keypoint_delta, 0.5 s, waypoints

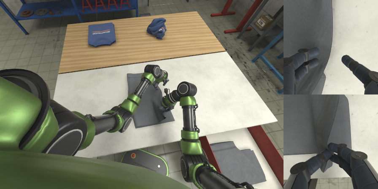R 151 746 318, -1 100 3, 98 0 21, 0, tips 0 -5 146, 12 3 148, -12 4 147. L 144 799 532, 8 100 3, 91 -8 42, 42, tips 0 30 146, 12 -29 147, -12 -30 147. Base. Head 20 60. Camera 1664, 0 87 50, 100 0 0

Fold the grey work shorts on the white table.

R500500500t500532478i500472483m500475485 L468481550463505487521497508t500486497i500512498m500512498 B500500500
